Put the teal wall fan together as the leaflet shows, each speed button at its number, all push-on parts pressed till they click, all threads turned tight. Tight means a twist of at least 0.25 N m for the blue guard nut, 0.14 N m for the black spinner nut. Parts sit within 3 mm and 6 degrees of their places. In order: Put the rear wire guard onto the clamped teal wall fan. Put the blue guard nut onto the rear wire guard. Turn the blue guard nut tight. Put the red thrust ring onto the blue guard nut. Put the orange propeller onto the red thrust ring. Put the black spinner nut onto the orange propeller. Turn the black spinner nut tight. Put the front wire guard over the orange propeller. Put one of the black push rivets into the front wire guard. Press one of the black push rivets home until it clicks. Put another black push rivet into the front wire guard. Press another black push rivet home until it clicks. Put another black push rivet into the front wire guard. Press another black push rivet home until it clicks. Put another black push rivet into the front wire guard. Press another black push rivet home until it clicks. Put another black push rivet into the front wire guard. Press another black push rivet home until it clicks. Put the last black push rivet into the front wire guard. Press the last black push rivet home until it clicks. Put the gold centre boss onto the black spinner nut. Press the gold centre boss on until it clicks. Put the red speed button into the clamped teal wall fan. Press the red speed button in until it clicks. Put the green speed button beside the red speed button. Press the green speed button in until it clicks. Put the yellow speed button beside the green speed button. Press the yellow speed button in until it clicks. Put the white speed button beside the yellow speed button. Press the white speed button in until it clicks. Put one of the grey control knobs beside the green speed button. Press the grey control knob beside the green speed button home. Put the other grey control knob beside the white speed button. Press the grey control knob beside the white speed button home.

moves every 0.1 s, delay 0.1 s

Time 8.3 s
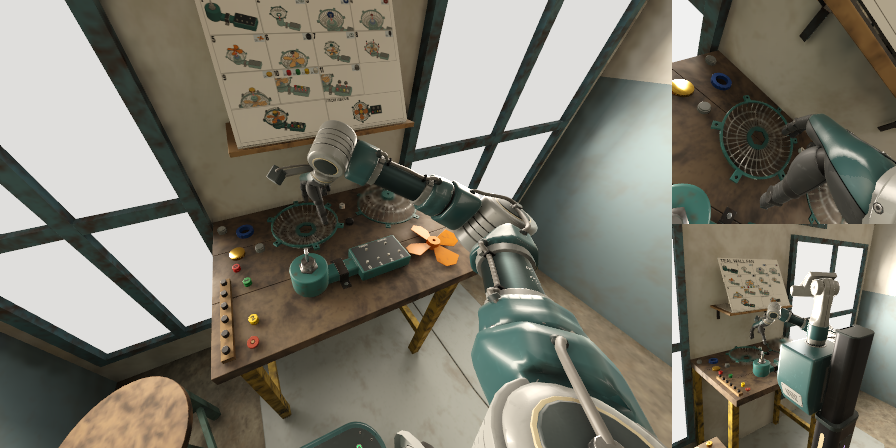C541 R488592370506600506445498584084t515497624i523593626m506598625r490540567l479539560e570578340 E479543

R486508496505458496500t500511500i501489500m500488500
R486508497506456495500t500512500i500489500m500488500
R487509497506456493500t500514500i500489500m500488500
R487510497505456492500t500512500i500488500m500488500
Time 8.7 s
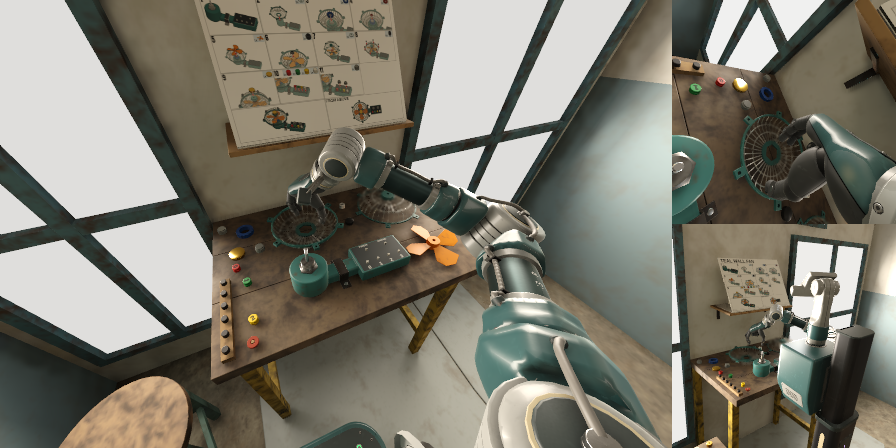C541 R484595367506598517410498544058t515509624i524581626m506584625r490540567l479539560e572579338 E479543

R487510498505456490500t500510500i500488500m500488500
R488510499505456488500t500509500i500494500m500489500e504486501
R488510500505457487500t500508500i500496500m500495500e501485503
R488511501505458486500t500503500m500497500
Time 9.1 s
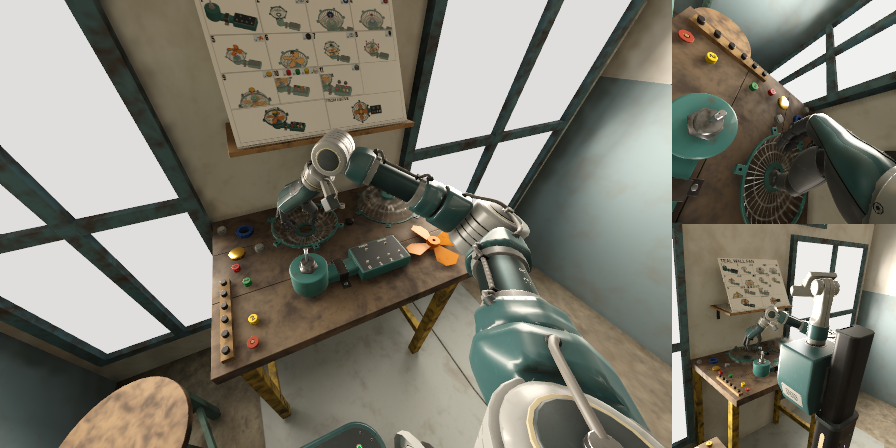C541 R478600363507595530404515476030t515524625i524568626m506569625r490540567l479539560e565579341 E479543

R488512501504459484500
R488512502504460483500t500505499i499497499m500496499r500500498l500500499
R489513502504460481500t500502500i500500499m500499500r500500499l501500500
R490515503503462481500i500501500
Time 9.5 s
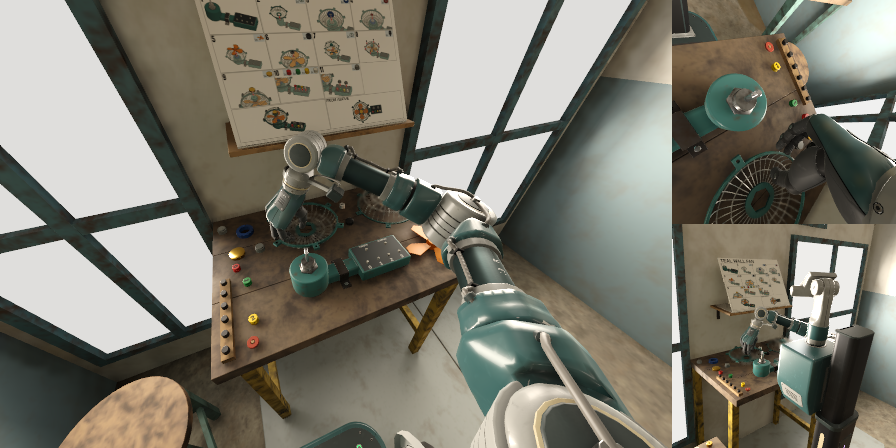C541 R474605360507591541440537429024t515528624i523566625m506566625r490540565l479539559e551577345 E479543

R492518505503467482500
R494519509502474484500
R496521514501484489500
R498519517500494494500
